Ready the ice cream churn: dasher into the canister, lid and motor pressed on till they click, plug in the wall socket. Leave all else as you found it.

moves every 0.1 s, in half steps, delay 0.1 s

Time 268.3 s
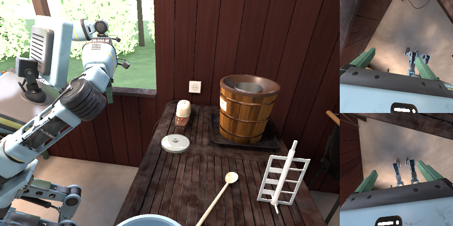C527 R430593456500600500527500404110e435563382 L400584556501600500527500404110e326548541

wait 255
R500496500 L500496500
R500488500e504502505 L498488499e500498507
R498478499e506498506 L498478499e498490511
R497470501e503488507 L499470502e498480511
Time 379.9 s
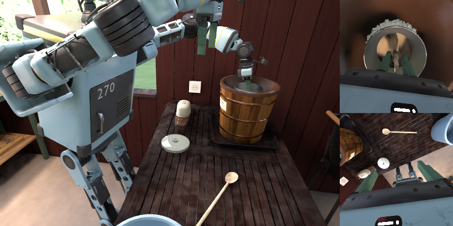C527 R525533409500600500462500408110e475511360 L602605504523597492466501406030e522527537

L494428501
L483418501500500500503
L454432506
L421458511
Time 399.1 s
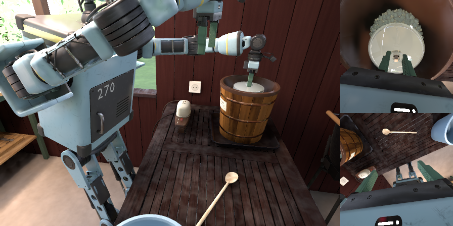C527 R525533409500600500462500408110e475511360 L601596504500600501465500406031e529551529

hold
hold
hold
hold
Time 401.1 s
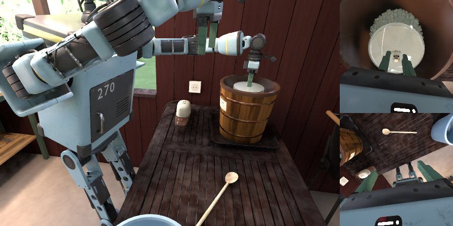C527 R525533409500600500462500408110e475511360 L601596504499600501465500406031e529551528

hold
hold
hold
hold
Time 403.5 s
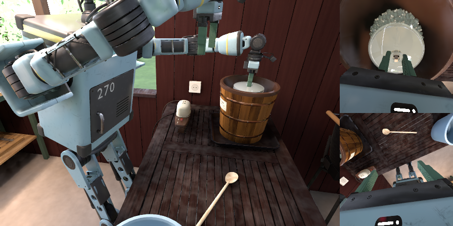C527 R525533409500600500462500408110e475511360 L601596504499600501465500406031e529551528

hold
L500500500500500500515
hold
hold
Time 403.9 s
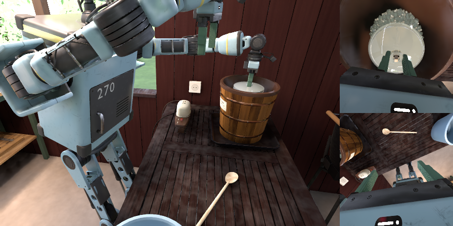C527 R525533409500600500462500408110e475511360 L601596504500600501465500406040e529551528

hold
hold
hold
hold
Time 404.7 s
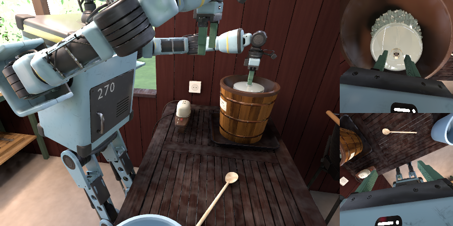C527 R525533409500600500462500408110e475511360 L601589504500600501465500406053e528548530

L437474528500530500500
L427492532500536500510
L424502534500538500500
L424502534499538502511
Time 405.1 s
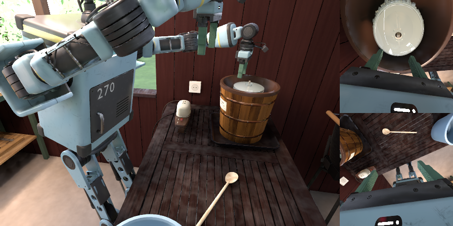C527 R525533409500600500462500408110e475511360 L589584509500600501447501415075e522548543

L424502534499538502500
L422502533499538502511
L423504531499538502500
L425504532499538502508
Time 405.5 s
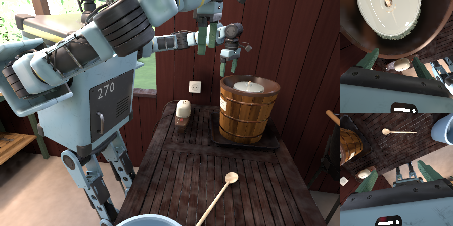C527 R525533409500600501462500408110e475511360 L570585518500600501423501437097e506548561

L425514532500536500500
L424524534500536500505
L422542533499536502500
L426560531499536502500
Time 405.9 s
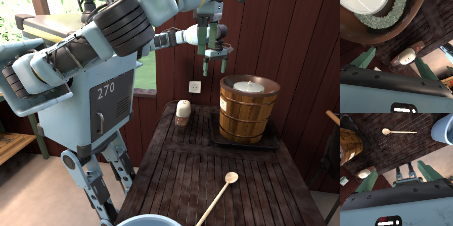C527 R525533409500600501462500408110e475511360 L553589525501600501408502461110e489545572

L432574528499534502500e427488532
L439580528499530502500e438490522
L442584527499528502500
L441588526499526502500
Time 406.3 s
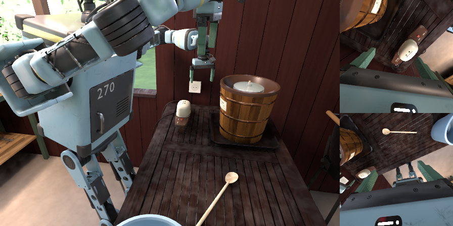C527 R525533409500600501462500408110e475512360 L539606532500600501401501484110e475542577

L442584524500526500500
L442584524500528500500
L444580524500526500500
L452572524500524500500
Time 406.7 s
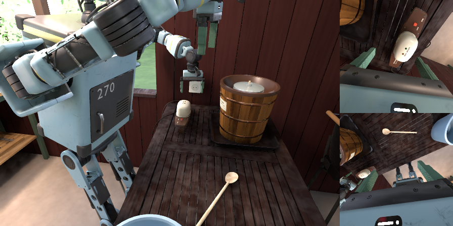C527 R525533409500600500462500408110e475511360 L526624537500600500400500505110e468538579

L462556518500518500500e490502501
L474538512500512500500
L487520506500506500500
hold
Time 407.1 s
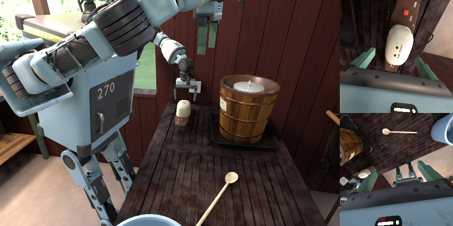C527 R525533409500600500462500408110e475511360 L518635540500600500402500517110e466538579

L500500500
hold
hold
hold
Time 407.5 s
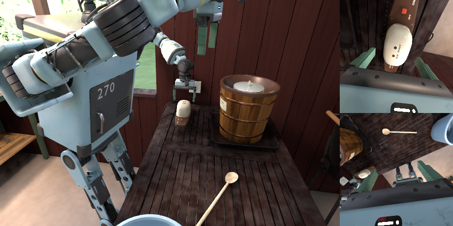C527 R525533409500600500462500408110e475511360 L518636540500600500402500517110e466538579

hold
hold
hold
hold
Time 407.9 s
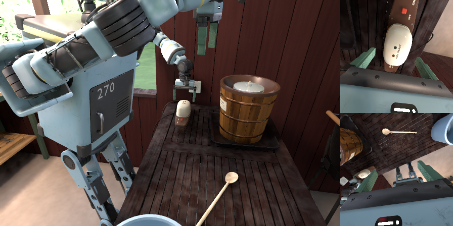C527 R525533409500600500462500408110e475511360 L518636540500600500402500517110e466538579

hold
hold
L499520494
L498540492
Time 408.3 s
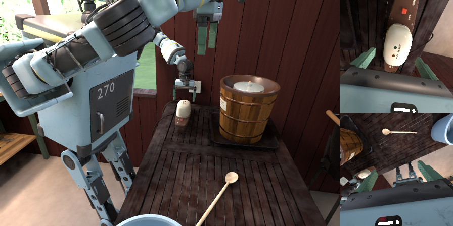C527 R525533409500600500462500408110e475511360 L518636540500600500401500517110e466538579

L500550493
L499550494
L499550497
L499550497
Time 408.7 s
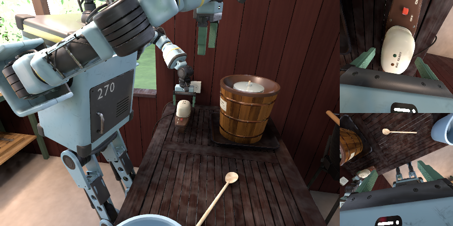C527 R525533409500600500462500408110e475511360 L518645539500600500401500517110e473541578

L500544500
L500536500
L500520500
hold
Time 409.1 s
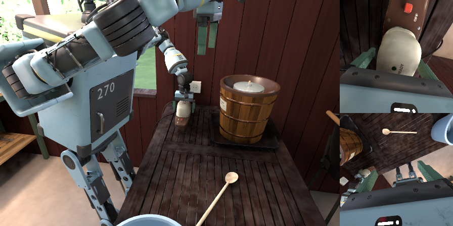C527 R525533409500600500462500408110e475511360 L518656539500600500402500517110e479545576

L500500500
L500500500500500500460
L500500500500500500460
L500500500500500500460
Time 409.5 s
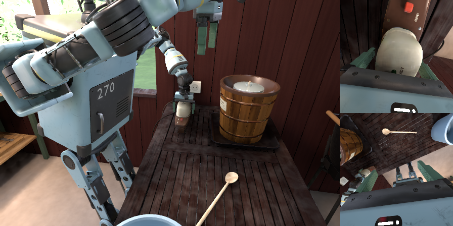C527 R525533409500600500462500408110e475511360 L518656539500600500401500517102e479545576

L500500500500500500460
L502500501500500500490
L502500501500500500490
L502500501500500500490
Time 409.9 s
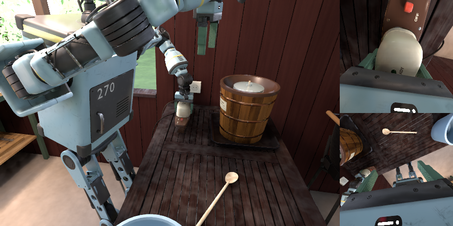C527 R525533409500600500462500408110e475511360 L518656539500600500401500517088e479545576

hold
hold
hold
hold
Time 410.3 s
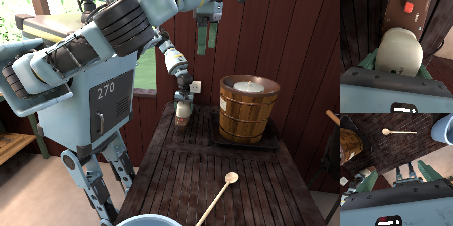C527 R525533409500600500462500408110e475511360 L518656539500600500401500517088e479545576

hold
L502478501
L502452501
L502424497
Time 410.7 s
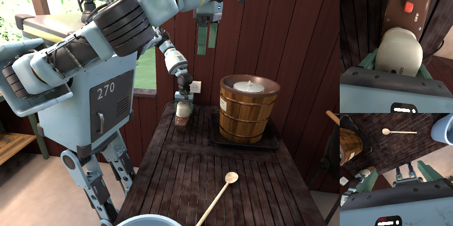C527 R525533409500600500462500408110e475511360 L518655539499600500401499517088e478545576

L500404496e445474512
L505400496
L510404495
L516404494500500500500
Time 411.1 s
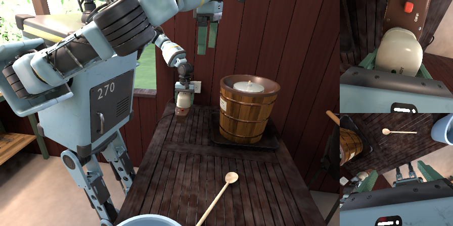C527 R525533409500600500462500408110e475511360 L518637539500600500401500517088e468539579

L521404490
L527402487
L533404486e502508501
L537404483
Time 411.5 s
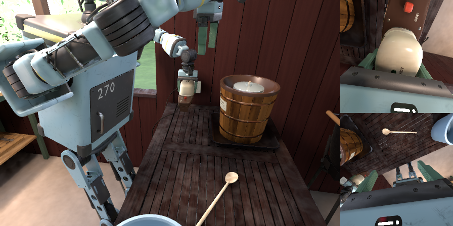C527 R525533409500600500462500408110e475511360 L523617537500600500401500517088e464536579

L540406483
L541406484
L540406483
L541406481
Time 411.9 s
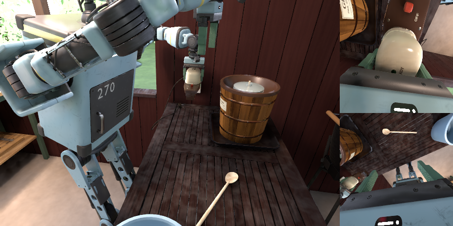C527 R525533409500600500462500408110e475511360 L532595533499600500401500517088e471539578

L543410480
L552418479
L561426475
L572438470
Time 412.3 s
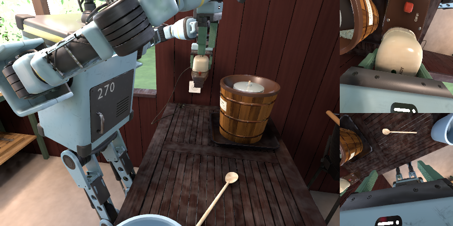C527 R525533409500600500462500408110e475511360 L541579529500600500401500517088e481542575

L579450465
L583468463498500499500e587512446
L587480461
L589488462
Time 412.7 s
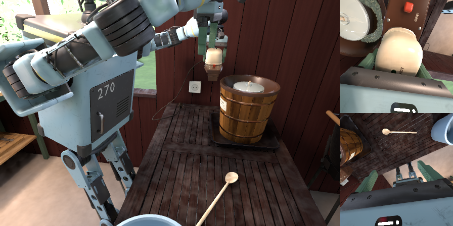C527 R525533409500600500462500408110e475512360 L560569521500600499401500517088e505546562

L590494460e568492434
L590498460e559476433
L591496461501500498500e554468430
L590496463e555468421
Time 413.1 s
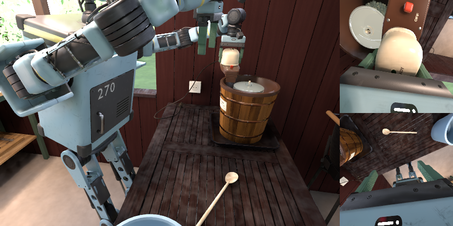C527 R525533409500600500462500408110e475511360 L579569513499600499401500517088e519542547

L589498462e553474413
L579498465e544478412
L564504474e535484420
L540514485501500498500e519496448
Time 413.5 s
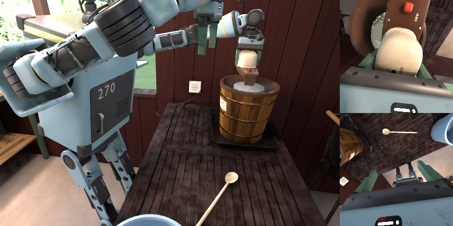C527 R525533409500600500462500408110e475511360 L595570506499600499401499517088e527539532

L519524493e507506478
L507516500e500506496
Le498500499
hold
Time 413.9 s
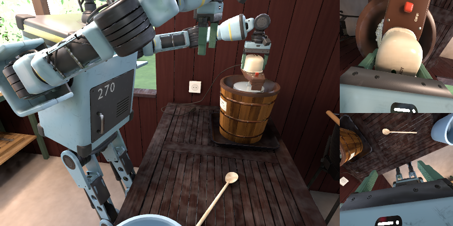C527 R525533409500600500462500408110e475511360 L601574504500600499401500516088e530539525

hold
hold
hold
hold
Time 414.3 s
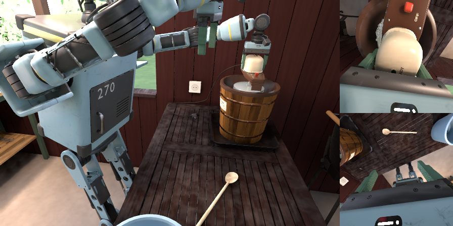C527 R525533409500600500462500408110e475511360 L601575504500600500401500517088e530539525

hold
hold
hold
hold
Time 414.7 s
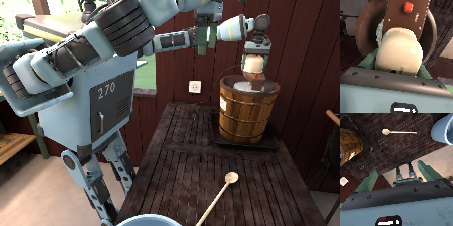C527 R525533409500600500462500408110e475511360 L601575504500600500401500517088e530539525

hold
hold
hold
hold
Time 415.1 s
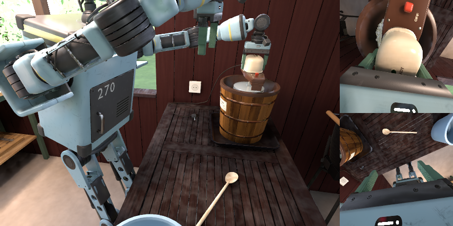C527 R525533409500600500462500408110e475511360 L601575504500600500401500517088e530539525

hold
hold
L497504498
L497516498
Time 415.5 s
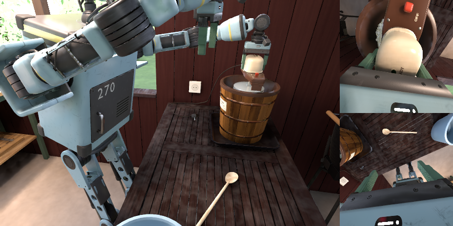C527 R525533409500600500462500408110e475511360 L601575504500600500401500517088e530540526

L497522501
L497520501
L497514501
L498508499
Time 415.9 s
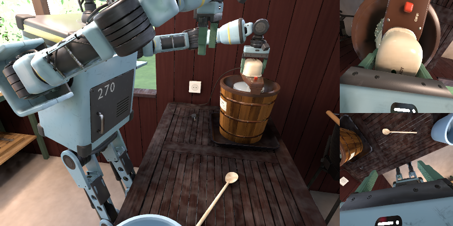C527 R525533409500600500462500408110e475511360 L601581504500600500401500517088e529543527

L498506499
L498506499
L497506501
L497510501
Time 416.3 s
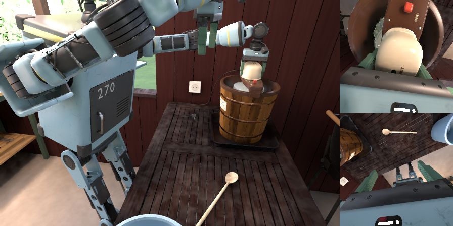C527 R525533409500600500462500408110e475511360 L601583503500600500401500517088e529544528

L499514502
L500520500
L500526500
L500532500
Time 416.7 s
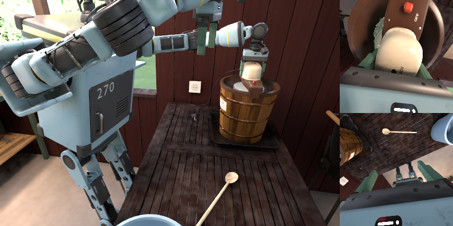C527 R525533409500600500462500408110e475511360 L601584503500600500401500517088e529544528

hold
hold
L501536503
L501540503
